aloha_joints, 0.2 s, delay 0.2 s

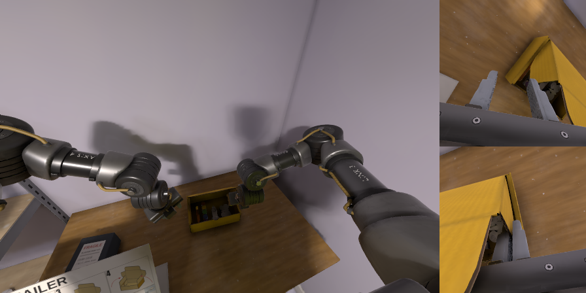R joints 89 30 -113 120 -68 -44 -1, 526 -208 957, 52 -1 -85, -3 -100 -1, 3. L joints 104 11 -115 117 -62 -18 41, 500 67 1023, 33 -11 -94, 42 -87 25, 46. Torso joints 833. Base. Camera 139 -24 1547, 79 -22 -57, -26 -97 0
[1.812, 0.190, -2.007, 2.038, -1.090, -0.315, 0.711, 0.42, 1.546, 0.523, -1.979, 2.090, -1.195, -0.773, -0.016, 0.02, 0.833, 0.000, 0.000, 0.000]

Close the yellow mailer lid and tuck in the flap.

[1.766, 0.321, -1.893, 1.953, -1.032, -0.108, 0.985, 0.69, 1.543, 0.526, -1.979, 2.081, -1.189, -0.764, -0.028, 0.03, 0.833, 0.000, 0.000, 0.000]
